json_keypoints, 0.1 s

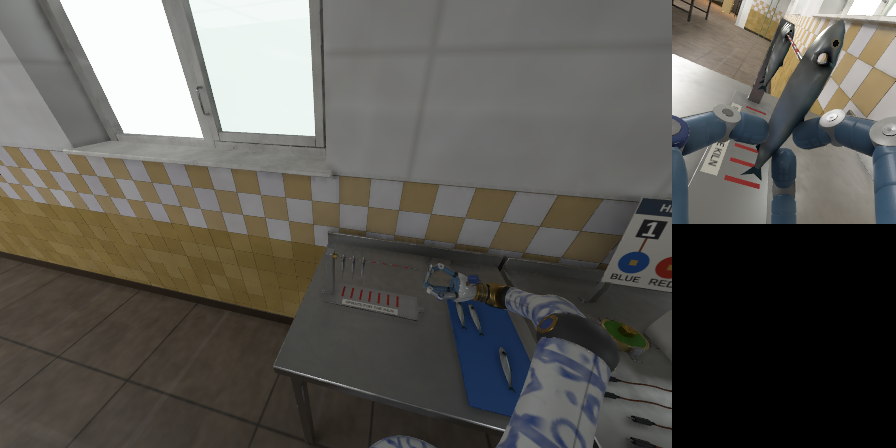R 602 25 1022, 2 100 3, 100 -2 -7, 17, tips 0 -20 132, 12 8 132, -13 7 131. Base. Camera 26 174 1578, 81 21 -54, 25 -97 0
{"arm": {"points": [600.3, -94.9, 1019.2, 583.8, 25.4, 1023.8, 621.1, 24.8, 1021.0], "thumb": [0.0, -20.2, 132.0], "index": [12.3, 8.3, 131.6], "middle": [-13.2, 7.5, 131.4]}, "base": [0.0, 0.0, 0.000]}

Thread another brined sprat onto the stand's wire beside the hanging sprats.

{"arm": {"points": [600.6, -85.3, 1007.8, 591.4, 34.8, 1011.9, 614.0, 34.5, 1010.2], "thumb": [0.0, -14.5, 129.4], "index": [12.3, 2.5, 130.1], "middle": [-12.0, 3.0, 129.4]}, "base": [0.1, 0.0, 0.000]}
